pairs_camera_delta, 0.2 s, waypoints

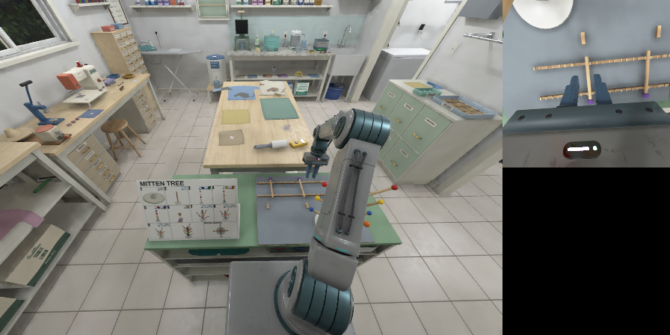R 304 41 858, -7 86 50, -100 -4 -7, 24. Base. Camera 1605, 0 -69 -72

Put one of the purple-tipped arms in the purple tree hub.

position x=-8 y=+26 z=+51 rotation rx=-6.0 ry=+2.2 rz=-2.8 | base forward=+0 left=+0 turn_left=+0.0
